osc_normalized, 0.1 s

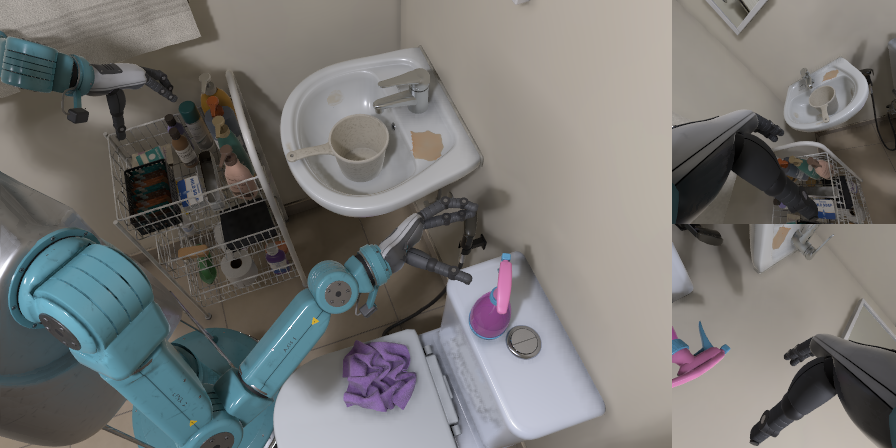R 392 -561 636, 31 -95 0, 95 31 0, 96, tips 15 -12 123, 21 106 124, 4 106 125. L 375 55 677, -1 0 -100, -97 26 1, 96, tips 15 12 123, 21 -106 124, 4 -106 125. Camera 9 -618 1396, 38 30 -88, 46 -88 -10

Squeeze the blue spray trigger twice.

[0.000, 0.001, -0.061, 0.000, 0.000, 0.000, -1.00, 0.000, 0.000, 0.000, 0.000, 0.000, 0.000, 0.000, 0.000, 0.000, -0.002, 0.002, -0.057, 0.000, 0.000, 0.000, -1.00, 0.000, 0.000, 0.000, 0.000, 0.000, 0.000, 0.000, 0.000, 0.000]
